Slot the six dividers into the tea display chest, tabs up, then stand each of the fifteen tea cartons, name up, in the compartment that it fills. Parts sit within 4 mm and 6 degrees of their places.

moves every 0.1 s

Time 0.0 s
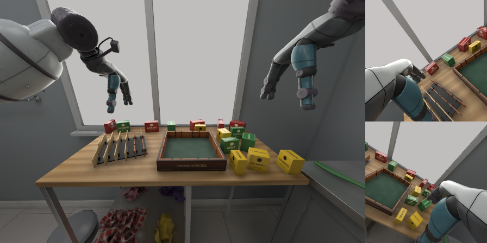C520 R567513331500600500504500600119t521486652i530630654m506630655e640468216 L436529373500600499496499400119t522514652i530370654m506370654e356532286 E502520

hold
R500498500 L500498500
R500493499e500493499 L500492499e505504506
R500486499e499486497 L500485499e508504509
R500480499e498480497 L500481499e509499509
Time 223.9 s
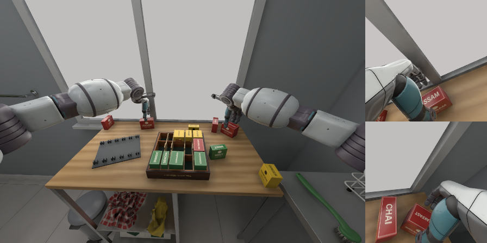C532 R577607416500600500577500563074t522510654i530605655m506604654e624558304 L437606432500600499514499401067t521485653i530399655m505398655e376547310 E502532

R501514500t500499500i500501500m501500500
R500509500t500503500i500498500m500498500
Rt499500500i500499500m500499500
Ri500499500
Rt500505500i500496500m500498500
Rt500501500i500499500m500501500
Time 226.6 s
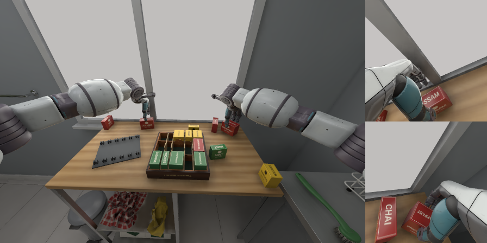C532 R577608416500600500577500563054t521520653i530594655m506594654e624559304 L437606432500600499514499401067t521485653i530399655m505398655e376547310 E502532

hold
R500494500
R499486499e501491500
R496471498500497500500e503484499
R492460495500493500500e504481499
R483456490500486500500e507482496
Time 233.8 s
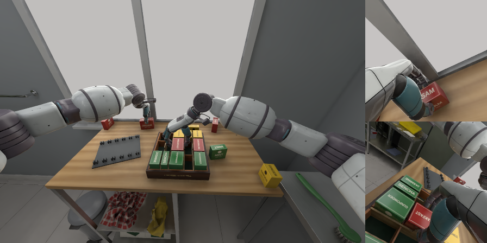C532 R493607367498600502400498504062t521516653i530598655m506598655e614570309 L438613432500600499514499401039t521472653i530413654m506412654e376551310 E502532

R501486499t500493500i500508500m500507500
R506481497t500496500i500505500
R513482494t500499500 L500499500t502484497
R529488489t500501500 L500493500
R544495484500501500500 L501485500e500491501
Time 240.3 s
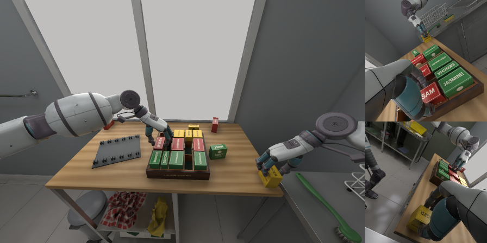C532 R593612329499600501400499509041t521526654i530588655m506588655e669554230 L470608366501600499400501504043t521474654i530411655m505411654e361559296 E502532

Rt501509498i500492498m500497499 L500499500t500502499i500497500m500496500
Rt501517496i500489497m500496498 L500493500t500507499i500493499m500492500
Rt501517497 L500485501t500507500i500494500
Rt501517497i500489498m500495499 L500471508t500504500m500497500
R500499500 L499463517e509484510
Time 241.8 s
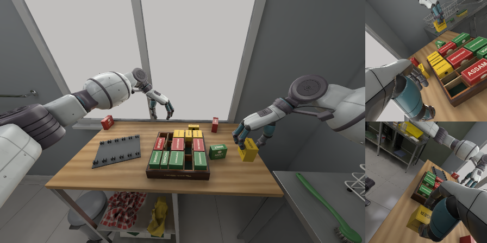C532 R564586342499600501400499508038t521528653i530586655m506587654e661556256 L468596411501600500400501506056t521480654i530404655m505403655e391552319 E502532

R447498526e474505550
R447500526501499500500e471506549
R447500526e468505548
R446499527501499500500e466503546 L500500500
R446499527e464502544
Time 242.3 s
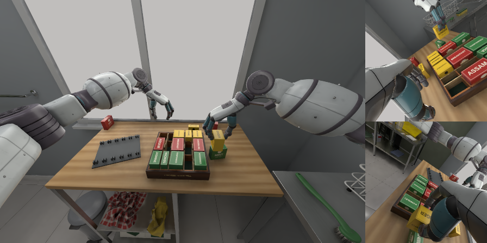C532 R536586357500600500400500507038t521528653i530586655m506587654e645558283 L468596411500600500400500506056t521480654i530404655m505403655e391552319 E502532

R446500526e462501542
R447500526501499500500e460500540
R447499526e458499538
R447500527e455499536
R447500527e455498533
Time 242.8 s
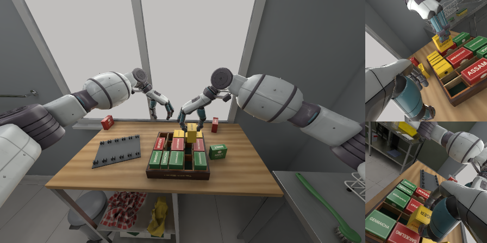C532 R507585371500600500400500506038t521528653i530586655m506587654e622558305 L468596411500600500400500506056t521480654i530404655m505403655e391552319 E502532

R447499527501499501500e453497531
R447500527e450498529
R447499527t503516497e449495526
R448500526501500500500e449494523
R455502523e455496518
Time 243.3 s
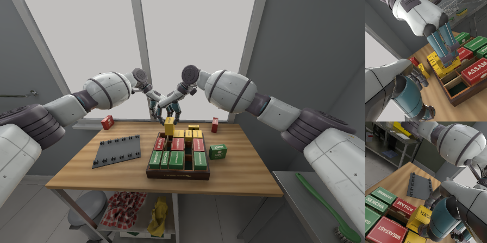C532 R479585384500600499400500504038t522527653i530586655m506587654e595556320 L468596411500600500400500506056t521480654i530404655m505403655e391552319 E502532

R463506519e463499513
R477516512e477505507
R490525506
R498524503
R501517502
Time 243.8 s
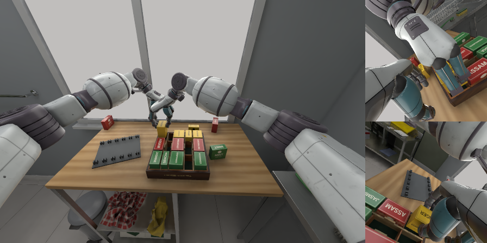C532 R470594389500600500400500505038t522527653i530586655m506587654e583559324 L468596411500600500400500506056t521480654i530404655m505403655e391552319 E502532

R501508501501499500500
hold
hold
Rt501517497m500496499
Lt500501500i500499500m500499500
R500498500 Lt500505500i500495500m500496500
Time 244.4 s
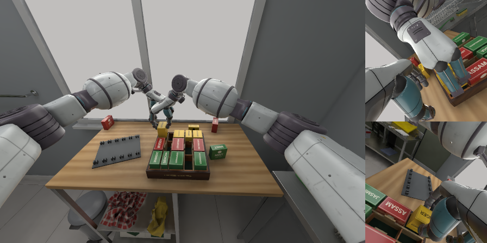C532 R470595389500600501400500504038t522528653i530586655m506587654e584560324 L468596411500600500400500505056t521480654i530404655m505403655e391552319 E502532

R500495500 Lt500508500i500492500m500492500
R500490500 Lt500510500i500490500m500490500
R500487500 Lt500511500i500489500m501489500
R500488500 Lt500510500i500491500m501491500
R500492500
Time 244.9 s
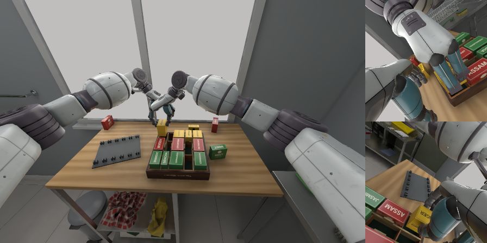C532 R470591389500600501400500504038t522528653i530586655m506587654e583558324 L468596411500600500400500505085t521495654i530389655m506389655e391552319 E502532

R499496500499500500500
R499499501
R499500502498500500500
hold
R499499500
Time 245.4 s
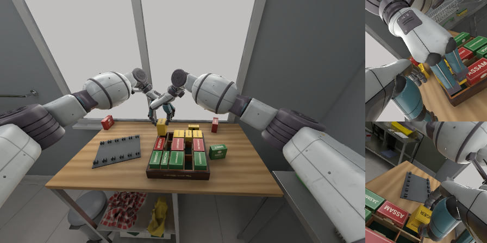C532 R470590389500600498400500504038t522528653i530586655m506587654e582558324 L468596411500600500400500505090t521498654i530387655m506387655e391552319 E502532

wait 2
R500500500
hold
R500502500
R500503500t500516496i499488497
R500504500
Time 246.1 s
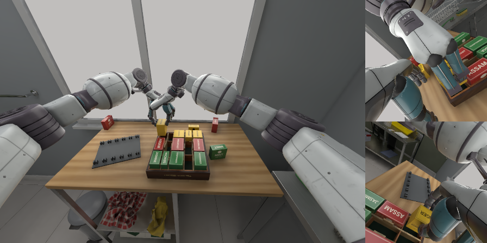C532 R470590389500600498400500504038t522528653i530586655m506587654e582558324 L468596411500600500400500505090t521498654i530387655m506387655e391552319 E502532

R500504500
R500508500e501500500
R500512500
R500514500
R500515500
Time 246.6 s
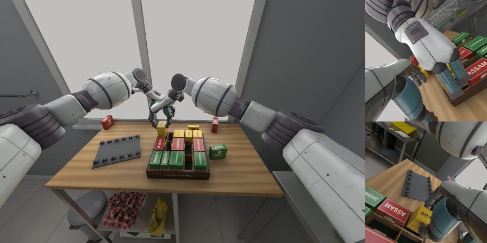C532 R470595389500600498400500504038t521528653i530586655m506587654e582560324 L468596411500600500400500505090t521498654i530387655m506387655e391552319 E502532

R500513500
R500510500
R500505500
hold
hold
R500501500
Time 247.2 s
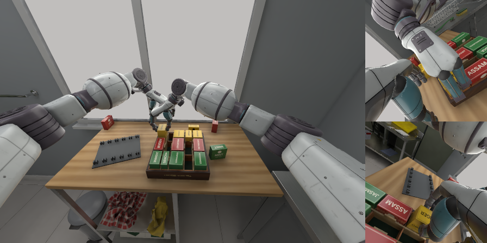C532 R470600389500600498400500504038t521528653i530586655m506587654e582563324 L468596411500600500400500505090t521498654i530387655m506387655e391552319 E502532

R500504500
R500511499
R500517499
R501520499500501500500
R501518500501501500500e503507498
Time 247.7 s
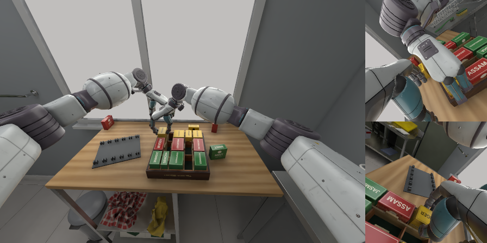C532 R470605389500600498400500504038t521528653i530586655m506587654e582566323 L468596411500600500400500505090t521498654i530387655m506387655e391552319 E502532

R500512500e502503499
R500506500
hold
R500501500
hold
